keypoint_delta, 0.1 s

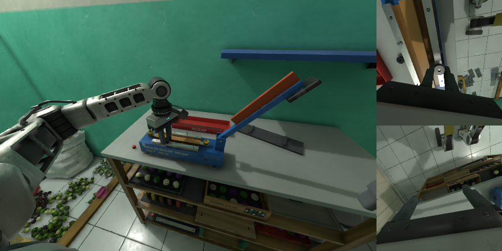R 338 205 74, 0 100 0, -93 0 38, 110. L -91 332 393, 0 100 0, -60 0 -80, 23. Base. Camera 426, 0 56 83, 100 0 0

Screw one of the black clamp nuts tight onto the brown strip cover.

R500500500 L500500500508500525492500473 B500500500
